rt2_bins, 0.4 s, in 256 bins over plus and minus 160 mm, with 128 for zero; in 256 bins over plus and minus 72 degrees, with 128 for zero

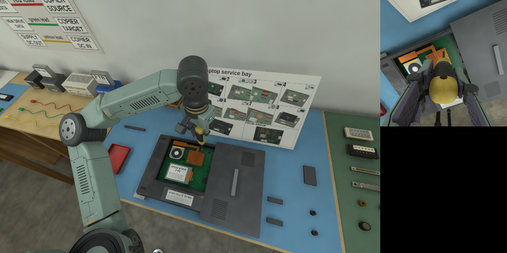R 621 -119 1063, 1 0 -100, -39 -92 -1, 31. Base. Camera 342 -226 1562, 50 25 -83, 28 -95 -12

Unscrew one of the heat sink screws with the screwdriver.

0 128 128 123 128 128 137 255 128 128 128
